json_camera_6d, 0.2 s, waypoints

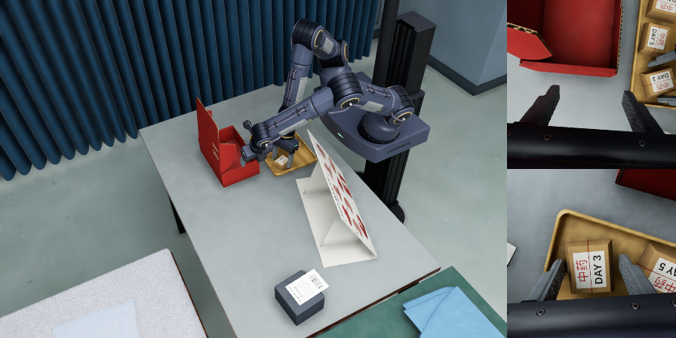R 118 -35 1873, -9 80 59, -73 -46 51, 69. L -1 -37 1724, -15 37 92, 89 -35 29, 80. Base. Camera 2132, -6 -69 -72
{"right": {"position": [0.118, -0.035, 1.873], "rotation": [-0.681, 0.383, -0.624, -0.726, -0.460, 0.511], "gripper": 0.069}, "left": {"position": [-0.001, -0.037, 1.724], "rotation": [-0.428, -0.861, 0.275, 0.892, -0.352, 0.285], "gripper": 0.080}, "base": [0.000, 0.000, 0.000]}

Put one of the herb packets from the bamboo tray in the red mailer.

{"right": {"position": [0.118, -0.033, 1.875], "rotation": [-0.680, 0.377, -0.629, -0.726, -0.463, 0.508], "gripper": 0.040}, "left": {"position": [0.000, -0.037, 1.724], "rotation": [-0.434, -0.859, 0.272, 0.888, -0.356, 0.291], "gripper": 0.080}, "base": [0.000, 0.000, 0.000]}
